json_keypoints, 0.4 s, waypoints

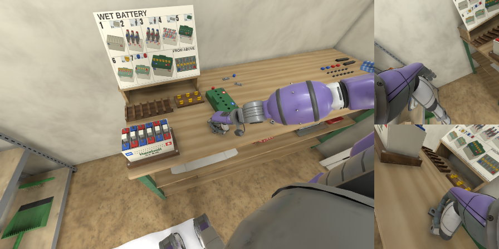R 370 -323 846, 0 0 -100, 93 36 0, 5, tips 18 32 106, 18 61 108, 6 44 65, -10 42 57. L 331 398 1095, 0 0 -100, -100 0 0, 96, tips 15 12 123, 21 -106 124, 4 -106 125, -13 -107 122. Base. Head -27 53. Camera 122 -34 1369, 53 -28 -80, -46 -89 0
{"right": {"points": [369.7, -322.9, 965.8, 358.1, -327.5, 845.8, 381.9, -318.4, 845.8], "thumb": [18.1, 31.8, 106.3], "index": [18.3, 60.7, 107.6], "middle": [6.2, 43.7, 65.4], "ring": [-10.0, 41.5, 57.5]}, "left": {"points": [330.5, 398.5, 1215.3, 272.7, 398.3, 1095.2, 388.7, 398.3, 1095.4], "thumb": [15.1, 12.0, 123.1], "index": [21.1, -105.7, 124.2], "middle": [4.0, -106.2, 125.3], "ring": [-12.5, -106.9, 121.5]}, "base": [0.0, 0.0, 0.000], "head": [-0.480, 0.931]}

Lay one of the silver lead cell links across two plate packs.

{"right": {"points": [370.3, -322.0, 971.4, 361.0, -325.7, 851.4, 379.7, -318.5, 851.4], "thumb": [18.5, 34.7, 104.8], "index": [19.0, 56.3, 106.1], "middle": [6.2, 44.2, 62.8], "ring": [-9.9, 42.0, 56.3]}, "left": {"points": [330.6, 398.4, 1215.3, 272.9, 398.2, 1095.2, 388.9, 398.3, 1095.4]}, "base": [-0.1, 0.0, 0.000], "head": [-0.479, 0.930]}
